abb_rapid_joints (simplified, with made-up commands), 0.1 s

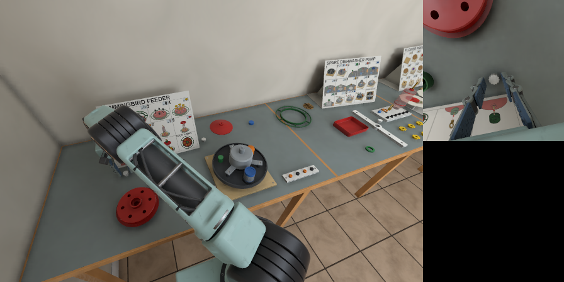R joints -36 67 -12 56 13 59 21, 592 337 38, -1 -1 -100, -8 100 -1, 39. Torso joints 439. Base. Camera -3 110 728, 67 -22 -71, -31 -95 0
MoveAbsJ [-36.4,67.1,-11.8,55.6,12.5,59.0,20.6], v10, fine, tool0;
g_MoveTo 38.9;
Set_torso [439.1];
Set_base [0.0,0.0,0.0];

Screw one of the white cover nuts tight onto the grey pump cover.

MoveAbsJ [-36.4,67.7,-11.7,55.9,12.6,57.9,20.6], v100, fine, tool0;
Set_base [0.0,-0.1,0.0];
